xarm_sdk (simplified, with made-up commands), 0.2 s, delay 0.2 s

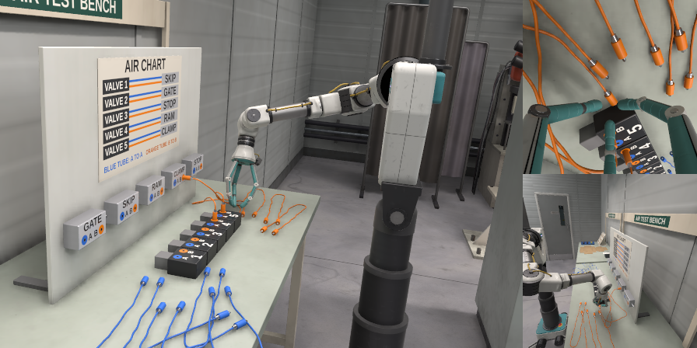R 506 -347 57, -2 44 -90, -53 76 38, 27, tips 0 -19 199, 17 10 200, -17 10 199. Base. Camera 81 1217 607, 21 -94 -26, -97 -24 7
arm.set_servo_cartesian([505.6, -346.8, 57.2, 157.0, 12.3, -150.0])
arm.set_gripper_position(129)
arm.move_thumb(0.0, -19.5, 199.5)
arm.move_index(17.1, 10.0, 200.0)
arm.move_middle(-17.1, 10.0, 199.2)
base.move(0.0, 0.0, 0.0)

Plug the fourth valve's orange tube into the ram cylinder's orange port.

arm.set_servo_cartesian([506.0, -346.9, 18.9, 157.2, 12.4, -150.1])
arm.move_thumb(0.0, -20.3, 199.1)
arm.move_index(17.3, 10.1, 199.1)
arm.move_middle(-17.1, 9.7, 199.1)
base.move(0.0, 0.1, 0.0)
